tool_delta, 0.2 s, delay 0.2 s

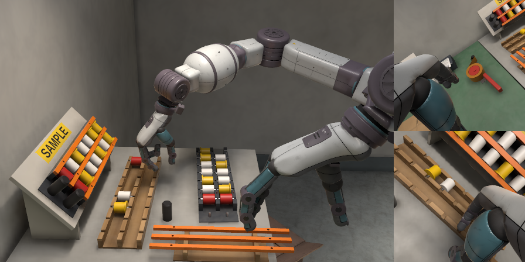R -107 635 1125, 32 95 6, -93 32 -16, 20, tips 22 30 153, 23 87 155, 9 55 93. L 157 391 525, 0 100 0, 100 0 -4, 119, tips 22 14 152, 30 -130 154, 6 -130 154. Base. Camera 726, 0 42 91, 100 0 0

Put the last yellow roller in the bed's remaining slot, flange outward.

R560554483496481437500t500501500i500500500m500500500 L500500500500500500500 B500500500
